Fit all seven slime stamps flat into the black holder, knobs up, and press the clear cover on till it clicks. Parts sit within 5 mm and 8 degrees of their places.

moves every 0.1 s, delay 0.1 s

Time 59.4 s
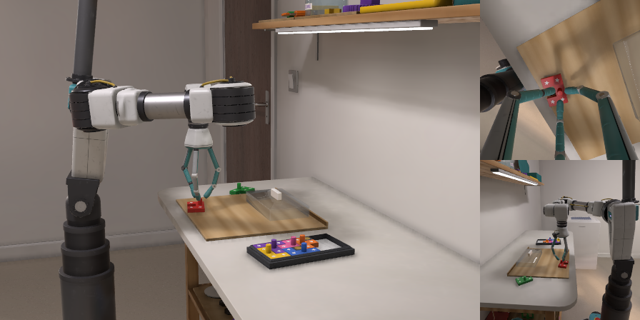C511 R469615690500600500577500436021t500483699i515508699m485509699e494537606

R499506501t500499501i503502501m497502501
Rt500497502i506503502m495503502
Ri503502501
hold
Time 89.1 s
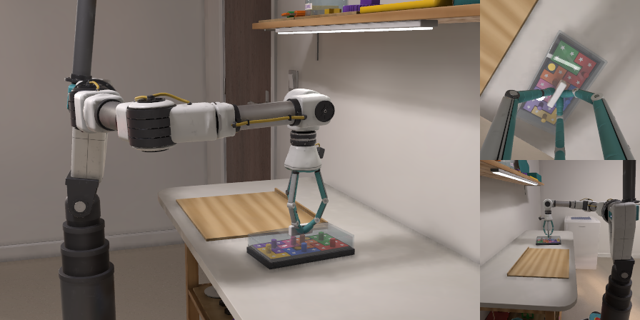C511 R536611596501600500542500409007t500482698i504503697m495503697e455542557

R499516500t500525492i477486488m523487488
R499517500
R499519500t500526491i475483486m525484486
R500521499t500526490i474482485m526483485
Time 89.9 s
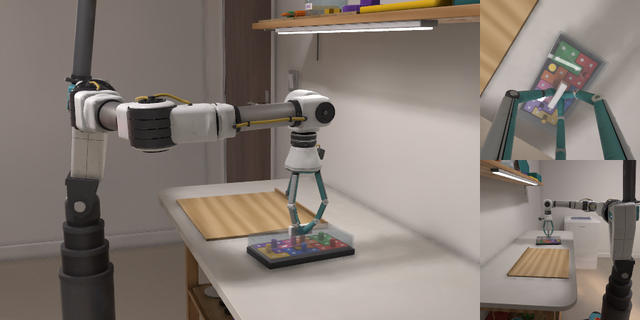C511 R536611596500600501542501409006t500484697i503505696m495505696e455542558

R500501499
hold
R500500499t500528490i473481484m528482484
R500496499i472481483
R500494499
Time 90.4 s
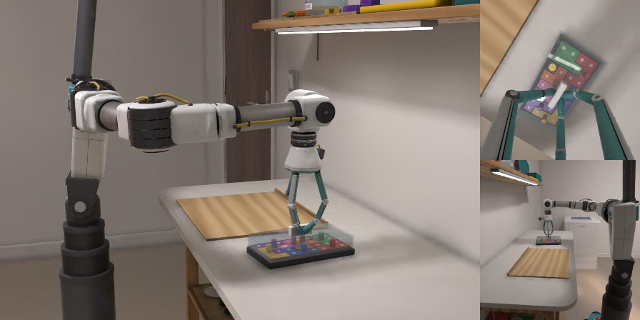C511 R536611596500600501542501409006t500484697i503505697m496505696e455542558

hold
Ri473482484
Ri474482484m527483484
Rt500527490m526483485
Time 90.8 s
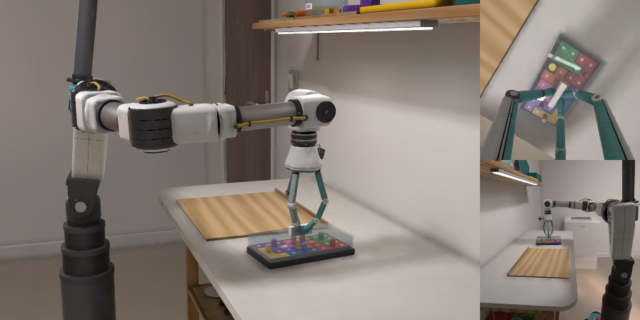C511 R536611596499600500542501409006t500484698i503504697m496504697e455542558

Ri475483485
R498498501500500500500
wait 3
Rt500525491i476483486m524483486
Rt500512496i488492494m512492494
Rt500499500i501500500m499500500
Ri502500500m498500500
Rt500499500i502500500m497500500
Rt500499500i502500500m498500500
Rt500497500i503501500m497501500
Rt500493501i513505501m488505501
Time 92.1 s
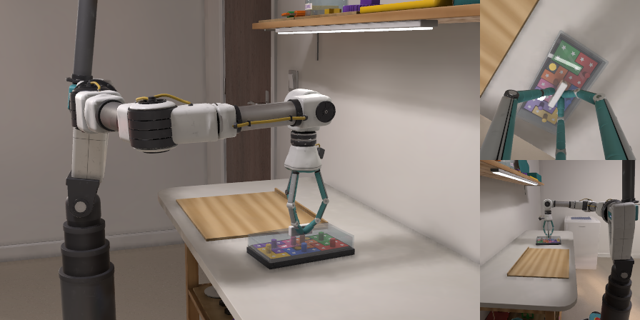C511 R535611596499600500542501409012t500481698i506507697m493506697e455542557

Rt500492501i513505502m488505502
Rt500496501
Rt500500501
R500490500t500503501m498500501
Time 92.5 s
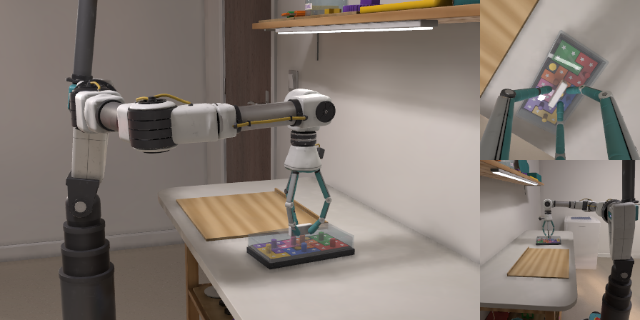C511 R535611596499600500542501409034t500473699i519511699m482511699e455542557

R500477500500501499500t500500501i503501500m497501500
R493462502498501494500t500497500i505502500m495503500
R482453506495501486500i505502500
R470453510492500479500
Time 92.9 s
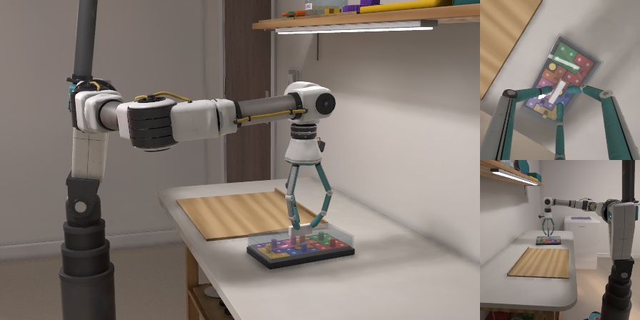C511 R536605596501600500542500409038t500474700i522513699m478512699e454541557

R462458512491500473500
R460467514491500472500
R460473514491500471500
R465478513492500475500
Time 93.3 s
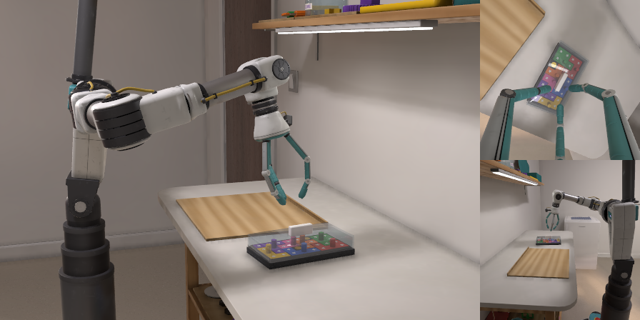C511 R526590599530595490538479410044t500472700i525514699m476514699e438539549

R472483511493499480500
R481489507496500487500
hold
R496497502
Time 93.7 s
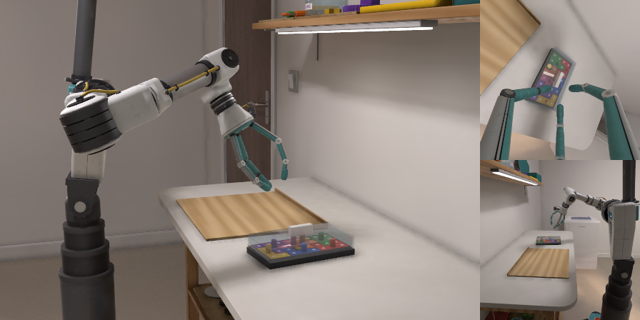C511 R518583602554582483530462413044t500472700i525514699m476514699e426540545

hold
hold
hold
hold
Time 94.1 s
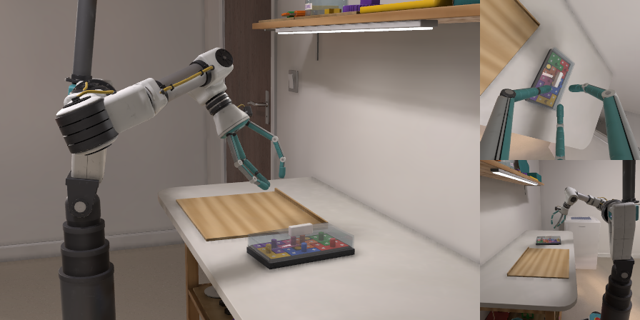C511 R517583602555581482529461413044t500472700i525514699m476514699e425540545

hold
hold
hold
hold
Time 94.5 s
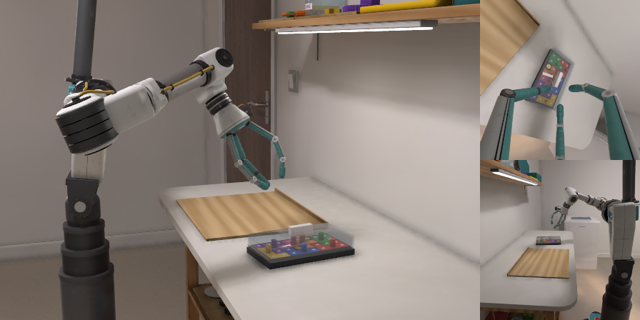C511 R517583602555582482529461413044t500472700i525514699m476514699e425540545

hold
hold
hold
hold
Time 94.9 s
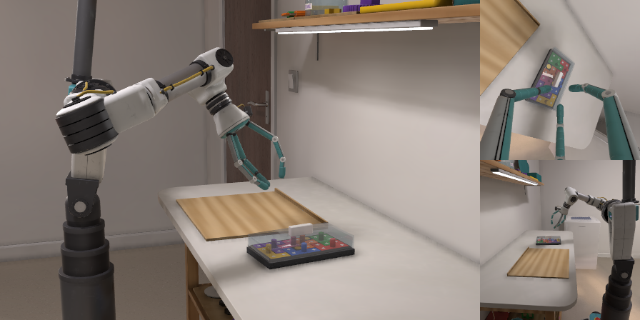C511 R517583602555582482529461413044t500472700i525514699m476514699e425540545

done
